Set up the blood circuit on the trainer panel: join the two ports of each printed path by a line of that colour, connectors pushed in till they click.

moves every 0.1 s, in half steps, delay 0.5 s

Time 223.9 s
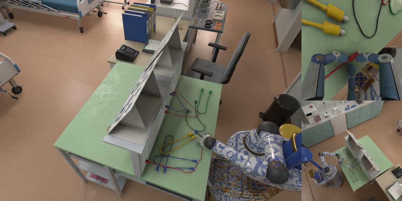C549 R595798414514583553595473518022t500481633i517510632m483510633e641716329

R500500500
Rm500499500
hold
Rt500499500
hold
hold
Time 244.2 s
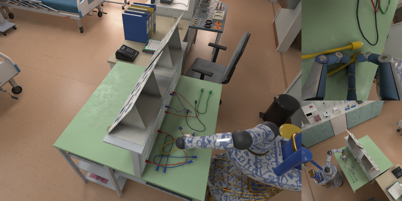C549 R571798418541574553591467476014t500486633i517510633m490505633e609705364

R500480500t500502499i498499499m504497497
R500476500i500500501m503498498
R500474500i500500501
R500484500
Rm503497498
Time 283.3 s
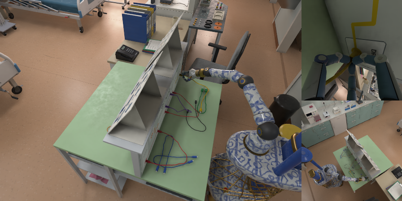C549 R570786572429554546491429569012t500485632i511506631m488507632e659722481

R551462454495480501500
R550456439491472499500
R543460428489464496500
R533470422487454495500
R522484420485448493500
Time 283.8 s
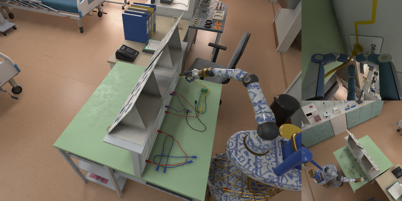C549 R577784568429554544489429570023t500481632i516510633m483510632e666717481

R518494420484448492500
R512498421486448492500
R511498420487448490500
R511500420488448488500
R511500420489448487500
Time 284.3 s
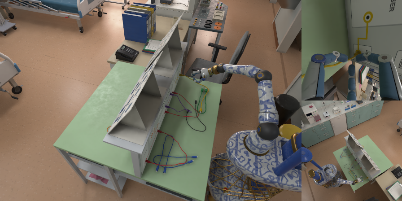C549 R589774551421558518468435569022t500481632i517510633m483510632e680706476

R512500418492448486500
R510500417495448485500
R508502416496448484500
R506508415498448485500
R507528422499450486500
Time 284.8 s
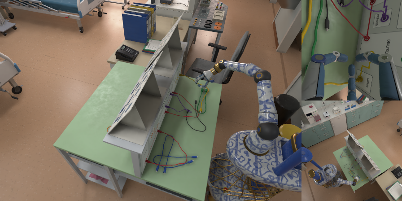C549 R593773528428564474433446552022t500481632i517510633m483510632e677707477

R507550430500456488500
R505564445499466490500
R504568463501476491500
R501562475501484494500
R502550480502488497500
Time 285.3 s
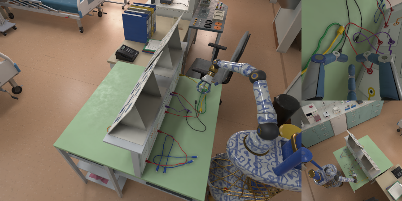C549 R597775502461572442409459511022t500481632i517510633m483510632e667705476

R502530489
R500510496
hold
R500500500
hold
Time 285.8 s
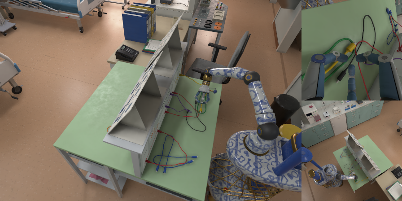C549 R599790491481574435407466489022t500481632i517510633m483510632e662710477

hold
hold
R502498501
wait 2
Rt500501500i499499500m501499500
R499500497503500499500t500501499i498499499m502499499
R500502493t500501500i499499500m501499500
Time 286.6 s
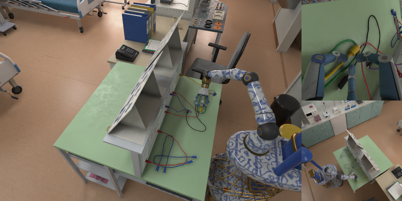C549 R599794489483574435407467486022t500481632i517510633m483510632e661711478

R500502493505498499500i498499499m501499499
R501504491505498499500t500503499i496498498m504498498
R501504491505500499500t500499500i499500500m500500501
R501502491505500499500t500502499i498499499m502499499
R500502493505500499500t500500501i502501501m499501501
R500504493505500499500
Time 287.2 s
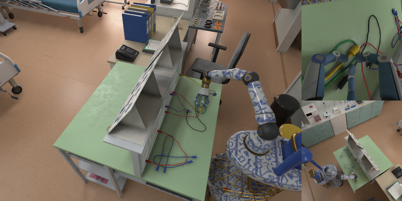C549 R599795489483575436407467486020t500482632i515509632m485509632e661710477

R499504495
R500504496m499500501
R501506498
R500506500
R500506500
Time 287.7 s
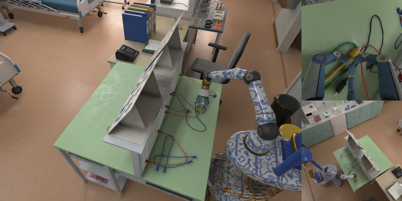C549 R599796486485579440406469483016t500483632i513508631m486508631e661706476

R500506500
R500504500
R500500500
hold
hold
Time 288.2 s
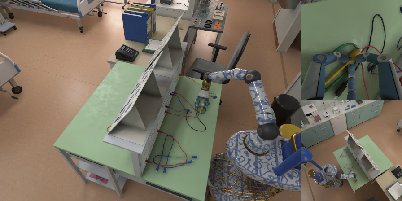C549 R599797485485580441406470483018t500483633i515509632m485508633e661706475

Rt500499500
hold
hold
Rt500500501
R500502500t500505500i496498500m504498500
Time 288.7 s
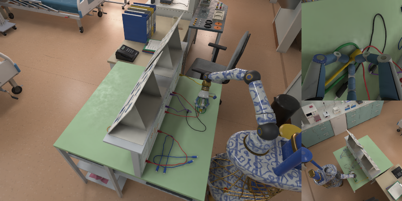C549 R599798485485580442406470483018t500483633i515509632m485509633e661706475

R500504500
R500506500t500505500m504497500
Rt500504500i501500500m504497500
R500506500t500504500m504497500
Rt500499500m505497500
Ri501500501m505497500
Rt500501499m502499498
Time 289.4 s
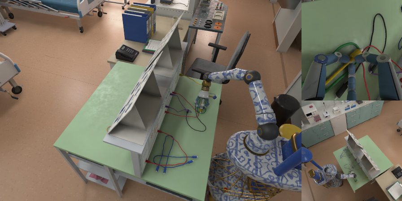C549 R599798486485580442406470483013t500486633i514508632m487507633e661706476

Rt500504498i497499499m504498496
Rt500505497i495498498m505497495
R501498498
R501492498
R499484497t500505497
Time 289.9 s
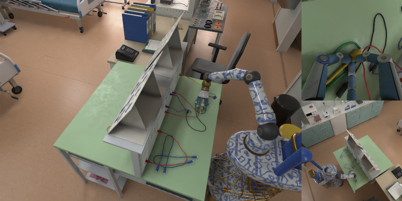C549 R599798486485580442406470483010t500488633i515508632m491505634e661706476

R498480499t500504498
R500476500i500499500m504497496
R500476500i500499500m505496496
R501484498t500504498
hold
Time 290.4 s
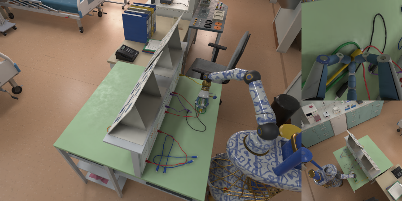C549 R600798486485580441406470483008t500489633i513508631m491506633e661706475

R500500500i499500500m505495496
hold
hold
hold
hold
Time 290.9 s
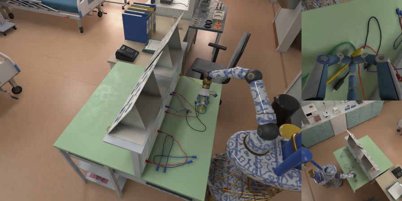C549 R600792485485580442406470483006t500490633i511506630m492507633e662703474

hold
hold
R516496496500498500500
R535494493500496500500
R544494493500496500500
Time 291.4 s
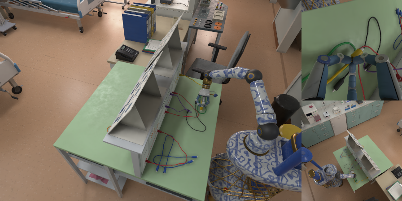C549 R600792485485580441406470483005t500490633i510506630m492507634e662703474

R546496493501496498500
R546502493500496500500
R544508493500496500500
R538512495500496500500
R534514494498496499500
R528516496498496499500
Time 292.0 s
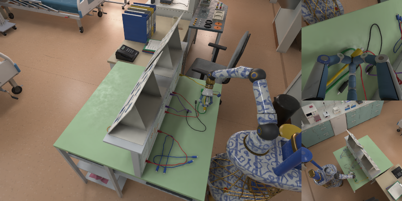C549 R607791484486580441407470481005t500490633i510506630m492507634e666700473

R523518497
R514520497501498498500
R505518499t500504498
R500512500t500502498i501500501m503496497
Rt500498499i502501502m499499498
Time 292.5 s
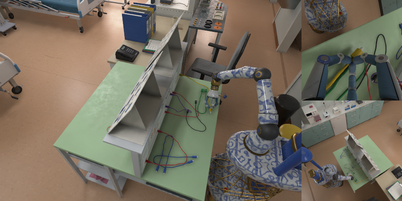C549 R619795483488580441408470477005t500490633i510506630m492507634e672698472

Rt500495500i503502503m496501499
Rt500494500m495501499
Ri503502504m495501500
Rt500497500i504502503m495501500
Rt500496500i507504503m495502500
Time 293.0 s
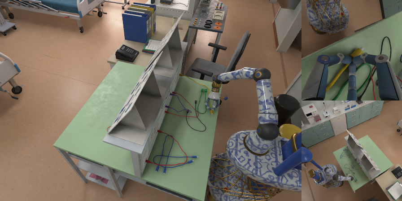C549 R620798482490580441408470476005t500491633i510506630m492507634e673699473

Ri507504502m497502500
Ri507503501
Ri504502501
Ri502501500
R500498500i498499499
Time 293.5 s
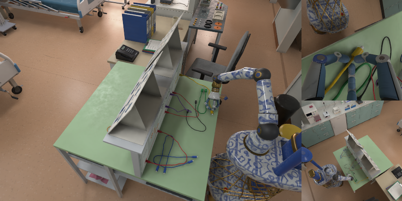C549 R620798482490580441408470476015t500484632i513508632m486508632e673699473

R500490504i497498499
R499480509
R499472513
R500472516
R498482511
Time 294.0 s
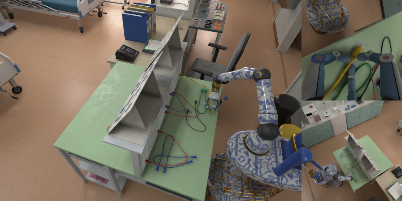C549 R620798482490580441408470476025t500481632i520511634m484510633e673699473

hold
R500500500
hold
hold
R500494500500506500500
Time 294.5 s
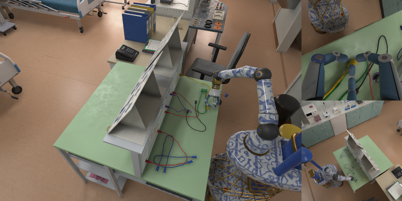C549 R620793485490580441408470476022t500481632i517509633m484510633e672698472

R501488503499512502500
R501484505499516502500
R500482504500518500500
R500478504504522498500
R500474507508524498500
R500472507515528495500
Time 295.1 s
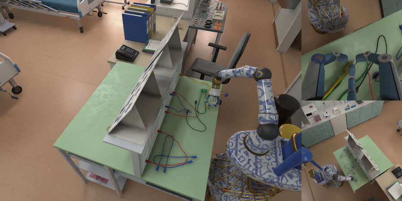C549 R620792485489580441407470478022t500481632i517509633m484510633e673697471

R499470506520532491500
R497466505523536486500
R498464508524538484500
R495466513518544485500
R495470516511548490500
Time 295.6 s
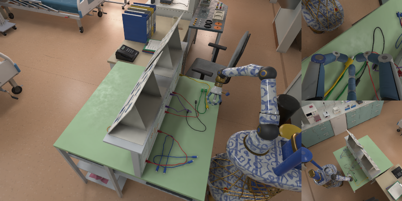C549 R620786487478582447404471495022t500481632i517509633m484510633e676691467

R495478520506550494500
R495486520501552498500
R494494522500552500500
R493498524500552500500e500494488
R493500524500552500500
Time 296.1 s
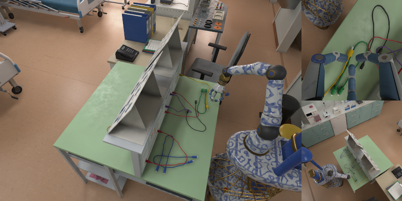C549 R619778490475593473405482525022t500481632i517509633m484510633e674676451

R493500524500552500500
R491498523502552501500
R493498524502552501500
R493498524500552500500
R491500523500552500500
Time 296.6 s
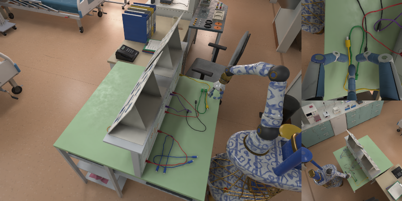C549 R617775497468594489428483568022t500481632i517509633m484510633e673672444

R492500521502552501500
R492500521502552501500
R491500523500552500500
R490498524500552500500
R491498523500554500500
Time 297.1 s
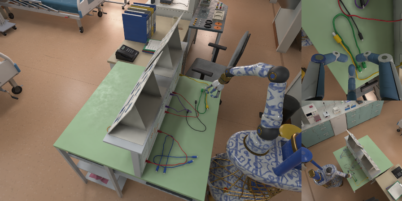C549 R615775504467594506470483594022t500481632i517509633m484510633e669670441

R491500523500554500500
R490500524500552500500
R490500524501552498500
R490498524501552498500
R490498524502554501500
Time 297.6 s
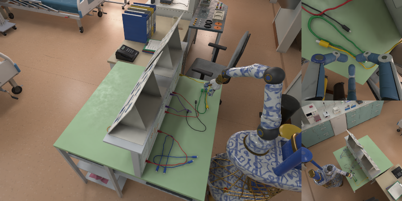C549 R613775511474594521519483597022t500481632i517509633m484510633e662670438

R491502523502554501500
R491504523501552498500
R493510524503552499500
R494520522507552500500
R496530519516548496500
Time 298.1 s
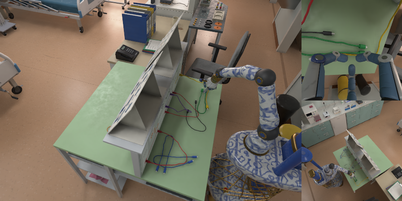C549 R610775518488594531564483575022t500481632i517509633m484510633e650672437

R496536514527542493500
R497538510531536491500e419544468
R499540509531530488500e417556467
R499538509526526488500e422562470
R499532506521524489500
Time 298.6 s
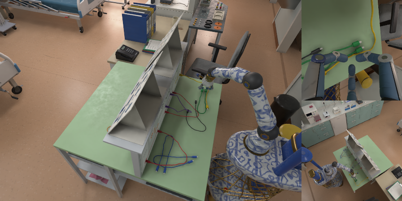C549 R609777524505593535592482534022t500481632i517509633m484510633e636679438

R501528505514520492500
R501528505510518495500
R500524507507516497500
R500520504501512498500
R501510503501508498500
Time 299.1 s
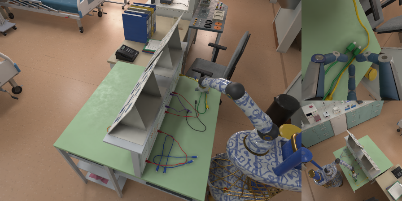C549 R609787528527581553595470496022t500481632i517509633m484510633e614692431

R502504501
R500500500500500500500
hold
hold
R501502503
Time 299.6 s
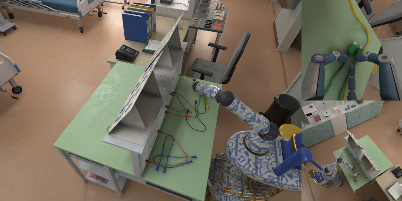C549 R609794530540575553592467478022t500481632i517509633m484510633e606704430

R503504507
R502504508
R500504507
R500506507
R503506507
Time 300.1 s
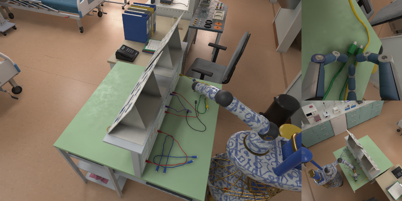C549 R609794530541574553591466477022t500481632i517509633m484510633e605706431

R501506505
R501506503
R500506500
R500506500
R500504500
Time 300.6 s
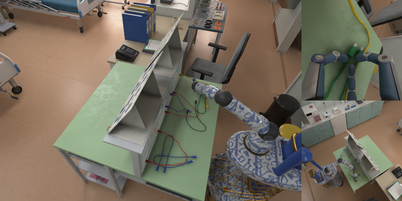C549 R610796532541574553591466477022t500481632i517509633m484510633e605707432

R500504500
R500506500
R500506500
R500506500
R500506500
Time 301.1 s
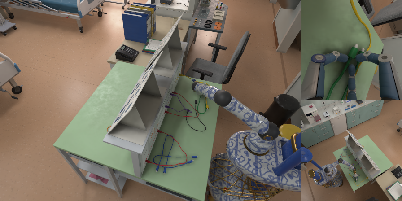C549 R610797533541574553591467477022t500481632i517509633m484510633e605708433

R500500500m500499500
hold
Rt500499501
hold
hold
